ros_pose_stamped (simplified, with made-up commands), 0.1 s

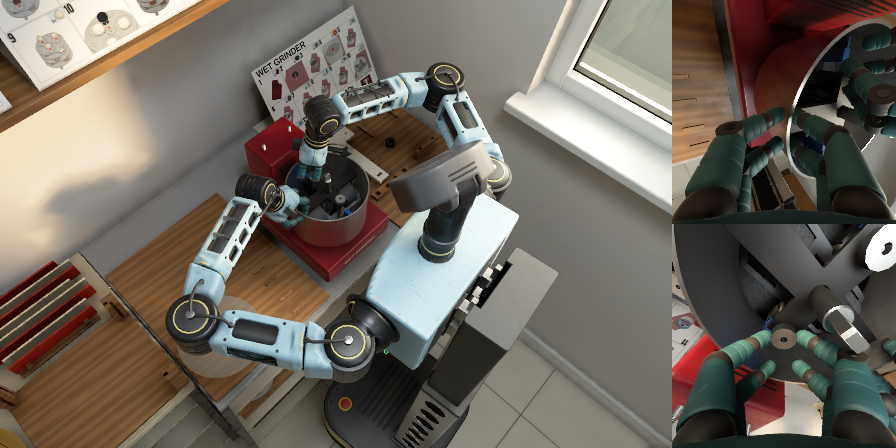R 474 -113 223, 15 11 -98, -58 81 0, 22, tips 19 -19 131, 19 19 131, -19 17 131, -19 -17 131. L 422 -12 213, -4 -46 -88, -8 -88 47, 0, tips 19 8 131, 19 -6 130, -19 -7 130, -19 7 130. Base. Camera -90 482 1311, 32 -41 -85, -78 -63 1
right_pose: {position: {x: 0.4738, y: -0.1132, z: 0.2226}, orientation: {x: -0.306, y: 0.947, z: 0.029, w: 0.090}}
right_gripper: {position: 0.0222}
right_thumb: {thumb_x: 0.0186, thumb_y: -0.0191, thumb_z: 0.1313}
right_index: {index_x: 0.0186, index_y: 0.0193, index_z: 0.1310}
right_middle: {middle_x: -0.0186, middle_y: 0.0167, middle_z: 0.1310}
right_ring: {ring_x: -0.0186, ring_y: -0.0172, ring_z: 0.1310}
left_pose: {position: {x: 0.4223, y: -0.0118, z: 0.2125}, orientation: {x: 0.970, y: -0.043, z: -0.009, w: 0.240}}
left_gripper: {position: 0.0000}
left_thumb: {thumb_x: 0.0189, thumb_y: 0.0077, thumb_z: 0.1309}
left_index: {index_x: 0.0186, index_y: -0.0061, index_z: 0.1303}
left_middle: {middle_x: -0.0186, middle_y: -0.0068, middle_z: 0.1302}
left_ring: {ring_x: -0.0186, ring_y: 0.0071, ring_z: 0.1302}
base: {forward: 0.0000, left: 0.0000, turn_left: 0.000}

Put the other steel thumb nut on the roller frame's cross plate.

right_pose: {position: {x: 0.4756, y: -0.1174, z: 0.2230}, orientation: {x: -0.171, y: 0.981, z: 0.017, w: 0.093}}
right_gripper: {position: 0.0080}
right_thumb: {thumb_x: 0.0186, thumb_y: -0.0101, thumb_z: 0.1283}
right_index: {index_x: 0.0186, index_y: 0.0083, index_z: 0.1270}
right_middle: {middle_x: -0.0186, middle_y: 0.0057, middle_z: 0.1270}
right_ring: {ring_x: -0.0186, ring_y: -0.0062, ring_z: 0.1270}
left_pose: {position: {x: 0.4224, y: -0.0119, z: 0.2142}, orientation: {x: 0.969, y: -0.042, z: -0.009, w: 0.243}}
left_thumb: {thumb_x: 0.0193, thumb_y: -0.0123, thumb_z: 0.1198}
left_index: {index_x: 0.0176, index_y: 0.0204, index_z: 0.1138}
left_middle: {middle_x: -0.0196, middle_y: 0.0195, middle_z: 0.1141}
left_ring: {ring_x: -0.0196, ring_y: -0.0227, ring_z: 0.1083}
